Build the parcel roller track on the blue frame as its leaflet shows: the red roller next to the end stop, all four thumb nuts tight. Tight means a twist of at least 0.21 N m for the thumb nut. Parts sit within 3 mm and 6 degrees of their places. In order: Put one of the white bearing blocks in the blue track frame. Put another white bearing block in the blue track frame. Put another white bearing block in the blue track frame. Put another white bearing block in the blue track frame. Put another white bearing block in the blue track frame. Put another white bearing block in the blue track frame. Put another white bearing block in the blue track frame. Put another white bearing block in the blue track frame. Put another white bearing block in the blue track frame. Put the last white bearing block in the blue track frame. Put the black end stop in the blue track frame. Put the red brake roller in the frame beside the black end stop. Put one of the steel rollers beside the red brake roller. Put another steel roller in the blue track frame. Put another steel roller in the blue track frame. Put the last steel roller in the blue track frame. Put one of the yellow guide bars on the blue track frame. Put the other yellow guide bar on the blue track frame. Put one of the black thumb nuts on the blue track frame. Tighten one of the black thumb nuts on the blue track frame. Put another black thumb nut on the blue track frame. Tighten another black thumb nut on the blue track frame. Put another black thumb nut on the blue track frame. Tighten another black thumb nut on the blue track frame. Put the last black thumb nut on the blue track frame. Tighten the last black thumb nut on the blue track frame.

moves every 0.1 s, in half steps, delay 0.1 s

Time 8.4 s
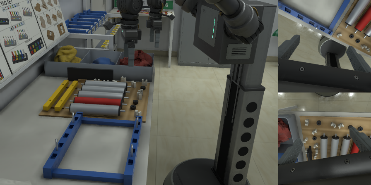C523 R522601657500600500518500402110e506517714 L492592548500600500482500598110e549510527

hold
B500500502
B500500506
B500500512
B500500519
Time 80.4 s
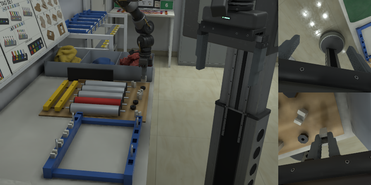C523 R510657681500600501521499598015e481537659 L543552402500600500432500573110e603470416

R430464431500532498500
R418478423500540498500
R414486419500538500500
R411496416500536500500
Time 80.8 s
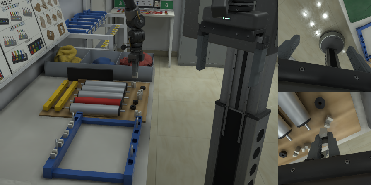C523 R496648667500600500539500592015e478519658 L543552402500600500432500573110e603470416

R413500415500534500500
R413502413500534500500
R417502411500532500500
R418502405500532500500
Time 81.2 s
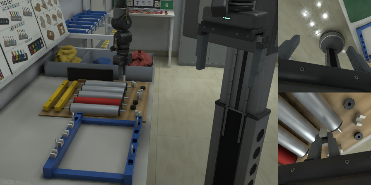C523 R479648651500600500560500580015e478515657 L543552402500600500432500573110e603470416

R424502404500534500500
R429502401500534500500
R433504396500534500500
R437504396500534500500
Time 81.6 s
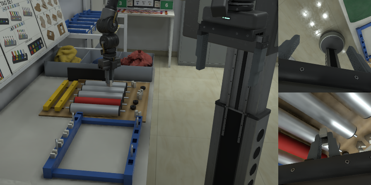C523 R464648632500600500576500564015e475522655 L543552402500600500432500573110e603470416

R442504393500534500500
R448502390500534500500
R454502387500534500500
R457502383500534500500
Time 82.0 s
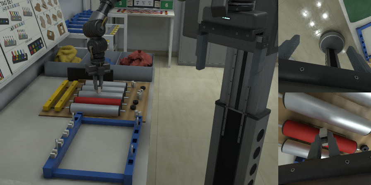C523 R452649611500600500589500545015e470534649 L543552402500600500432500573110e603470416

R463502382500534500500e463566426
R465502382500534500500e462560419
R467504381500536500500
R470506387502538500500
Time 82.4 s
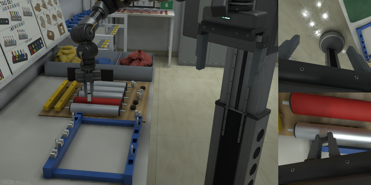C523 R444649588500600499597500523015e463547636 L543552402500600500432500573110e603470416

R471506393502540502500
R474508403500534502500
R477510412500526502500
R482512432500514500500
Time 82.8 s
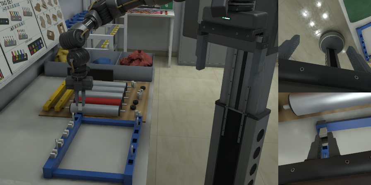C523 R438651566500600500600500497015e458557618 L543552402500600500432500573110e603470416

R487514451
R492510475
R499506490
hold
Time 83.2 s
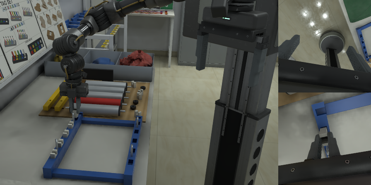C523 R436653556500600500600500491015e456561607 L543552402500600500432500573110e603470416

hold
hold
hold
R500506500
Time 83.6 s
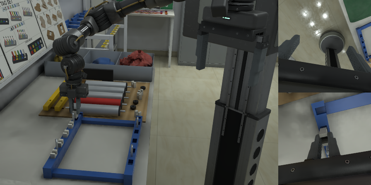C523 R436653555500600500600500491015e456561607 L543552402500600500432500573110e603470416

R500512502
R502514502
R500512502
R500514500
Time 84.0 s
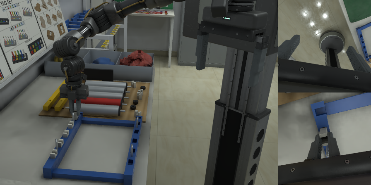C523 R436656555500600500600500491015e457562607 L543552402500600500432500573110e603470416

R500516500
R502520500
R500520500
hold
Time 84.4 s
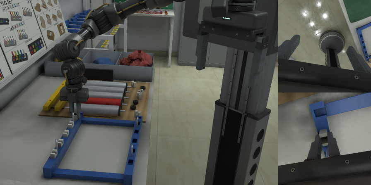C523 R436659555500600500600500491015e457564606 L543552402500600500432500573110e603470416

R500504500
hold
hold
R500502500500500500519
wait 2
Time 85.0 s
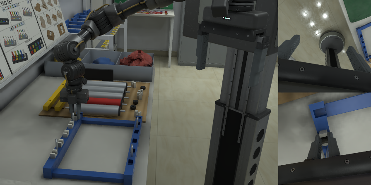C523 R436660555500600500600500491015e458565605 L543552402500600500432500573110e603470416

hold
hold
hold
R500486502
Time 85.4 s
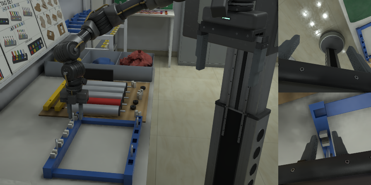C523 R436660555500600500600500491034e458565605 L543552402500600500432500573110e603470416

R500460502
R504436512500498500500
R508428531500496500500e490450546
R517442560500492500500e495440567
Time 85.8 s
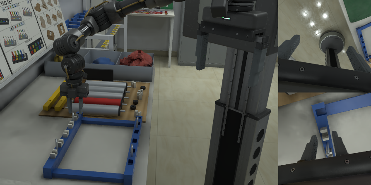C523 R436652557500600500600500492034e457561608 L543552402500600500432500573110e603470416

R525464589500488500500e508442586
R532486611500484498500
R535496618500482498500
R533500619500482498500
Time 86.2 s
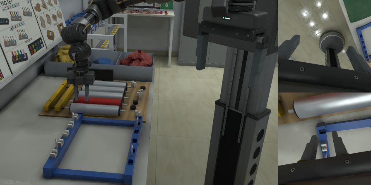C523 R442645578500600500600500502034e460548629 L543552402500600500432500573110e603470416

R535500616500482500500
R537498616500482500500
R541498615500482500500
R544498613500482500500
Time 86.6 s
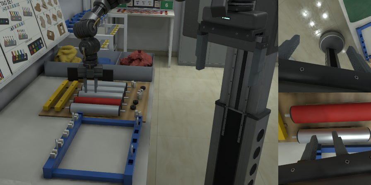C523 R449645601500600500599500514034e467537645 L543552402500600500432500573110e603470416

R548500612500482500500
R552500612500482498500
R558500609500482498500
R561498604498482500500
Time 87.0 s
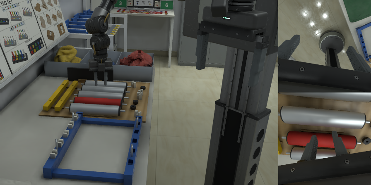C523 R457645620500600500597500525034e472527652 L543552402500600500432500573110e603470416

R565498604498482500500
R567498604500484500500
R573500601500484500500
R574500596500484500500
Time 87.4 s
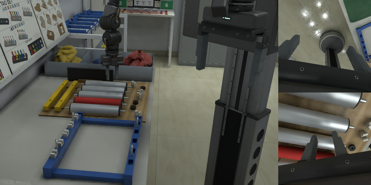C523 R472645643500600500593500538034e478514657 L543552402500600500432500573110e603470416

R576500596500482500500
R576500596500482500500
R576500594500484500500
R569502587500484500500
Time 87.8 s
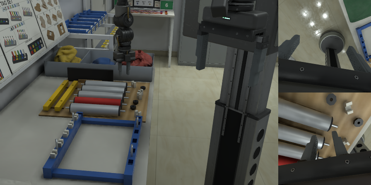C523 R485645659500600500588500547034e479512658 L543552402500600500432500573110e603470416

R557508571500486500500
R542524551500490500500
R527542533
R514552516
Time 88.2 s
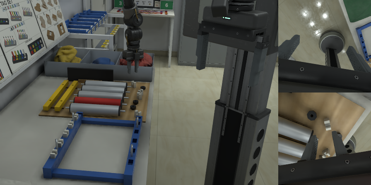C523 R496648673500600500584500555034e478518658 L543552402500600500432500573110e603470416

R507552505
R502540500
R500522500
R500508500
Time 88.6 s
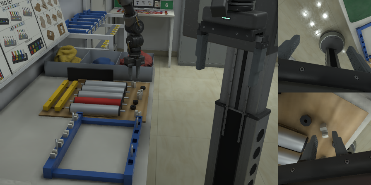C523 R497657674500600500584500554034e478529658 L543552402500600500432500573110e603470416

hold
hold
hold
R498516500
R498530500
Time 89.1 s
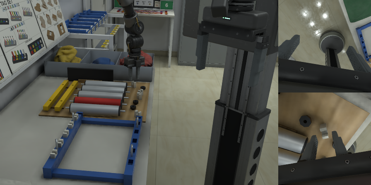C523 R497658674500600500584500554034e478530658 L543552402500600500432500573110e603470416

R500538500
R500534500
R500522500
hold
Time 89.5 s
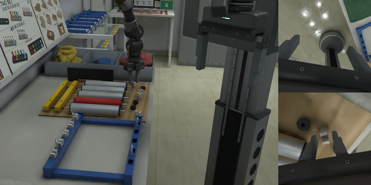C523 R497665674500600500584500554034e479538657 L543552402500600500432500573110e603470416

hold
hold
hold
R500500500500498500466
hold
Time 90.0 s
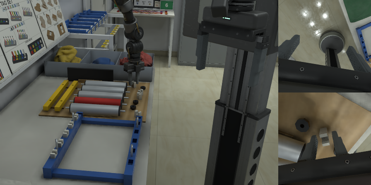C523 R497665674500600500584500554034e479538657 L543552402500600500432500573110e603470416

hold
hold
hold
hold
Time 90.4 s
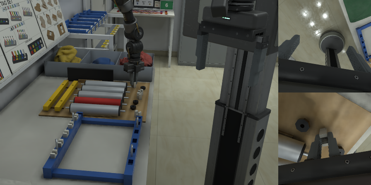C523 R497665674500600500583500555015e479538657 L543552402500600500432500573110e603470416

R500496498
R499474496
R494446489
R484424472
R472416447498502500500
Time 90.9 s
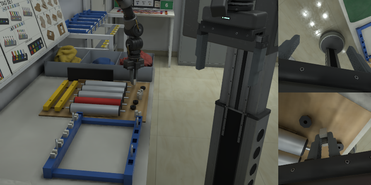C523 R496659673500600501583499555015e478532658 L543552402500600500432500573110e603470416

R461426423498506500500e509404509
R452444406500510500500e511426505
R447464396500512500500e508452503
R445478397500512498500
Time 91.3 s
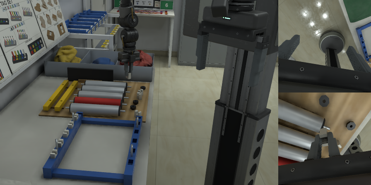C523 R488646657499600500586500551015e479514659 L543552402500600500432500573110e603470415

R440486393498510500500
R444496393500510500500
R444498393500510500500
R442498391500510500500
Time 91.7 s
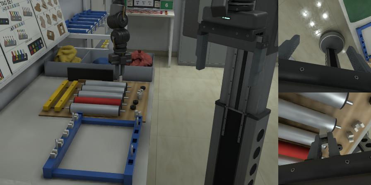C523 R477643636500600500589500545015e479513658 L543552402500600500432500573110e603470416

R442496391500508500500
R444496391500508500500
R448498390500510500500
R450498390500510500500
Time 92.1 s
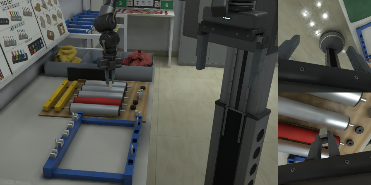C523 R466642615500600500592500539015e474523655 L543552402500600500432500573110e603470416

R455498385500510500500
R459496385502510500500
R467498383502512500500
R473496381500512500500
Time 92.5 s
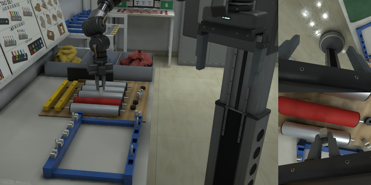C523 R457642592500600500595500532015e467537645 L543552402500600500432500573110e603470416

R481496381500512500500e459558409
R487496381500510500500e457544399
R497496379500512500500e456528389
R506496376500512500500e457512381
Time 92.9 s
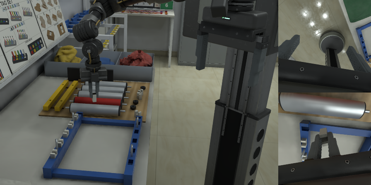C523 R454641569500600500597500525015e459549628 L543552402500600500432500573110e603470416

R515496377500512502500e458496377
R523496380500512502500e464488376
R534496384500512500500e472484373
R542496387500512500500e480478372
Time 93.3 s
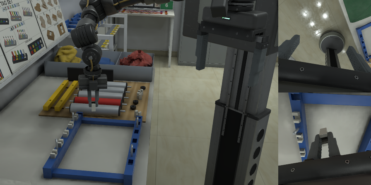C523 R458641542500600500599500515015e450549597 L543552402500600500432500573110e603470416

R549496392500512500500e490482374
R557494393500512500500e500486375
R564496396500512500500e510492375
R568496397500510500500e518488374
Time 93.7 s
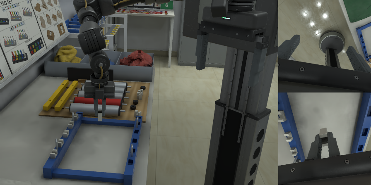C523 R467640523500600500600500508015e449547579 L543552402500600500432500573110e603470416

R568496399500510500500e525488379
R568494399500512500500e534494384
R568496399500512500500e543500389
R568496399500512500500e549490390
